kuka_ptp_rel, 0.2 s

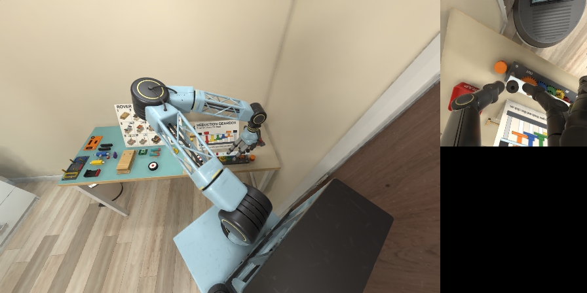R joints -12 64 -86 135 -106 -69 -19, 339 -347 906, 0 0 -100, 17 99 0, 36, tips 0 -31 176, 30 125 157, 0 28 178, -30 125 156. Torso joints 480. Base. Camera -1 155 1627, 50 -41 -77, -63 -78 0

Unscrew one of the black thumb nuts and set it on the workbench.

PTP_REL {A1 -0.06, A2 2.07, A3 -1.12, A4 -0.04, A5 1.02, A6 -2.25, A7 18.00}
GRIP(36.7)
